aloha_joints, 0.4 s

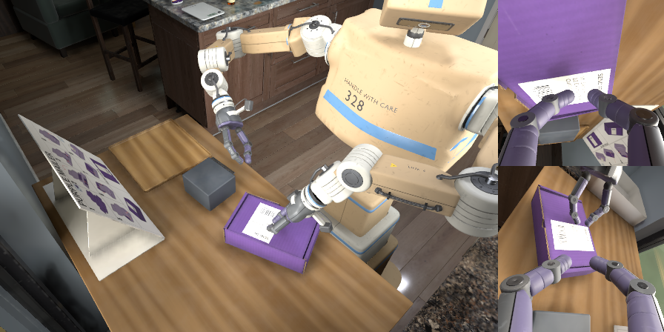R joints 59 62 -53 112 -49 17 116, 419 -166 178, 24 83 -50, 82 10 57, 20, tips 0 -19 146, 0 17 147. L joints 94 16 -96 94 -54 -8 4, 460 4 99, 28 -45 -85, 94 33 13, 14, tips 0 15 146, 0 -15 147. Torso joints 551. Base. Camera 851 359 830, -46 -54 -71, -76 65 1
[1.643, 0.271, -1.680, 1.634, -0.949, -0.137, 0.068, 0.11, 0.000, 0.015, 0.146, 0.000, -0.015, 0.147, 1.032, 1.074, -0.923, 1.962, -0.859, 0.297, 2.032, 0.16, 0.000, -0.019, 0.146, 0.000, 0.017, 0.147, 0.551, 0.000, 0.000, 0.000]

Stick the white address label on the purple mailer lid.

[1.617, 0.116, -1.649, 1.634, -1.047, -0.273, 0.414, 0.10, 0.000, 0.016, 0.146, 0.000, -0.015, 0.147, 1.034, 1.071, -0.924, 1.960, -0.860, 0.295, 2.032, 0.16, 0.000, -0.019, 0.146, 0.000, 0.017, 0.146, 0.551, 0.000, 0.000, 0.000]
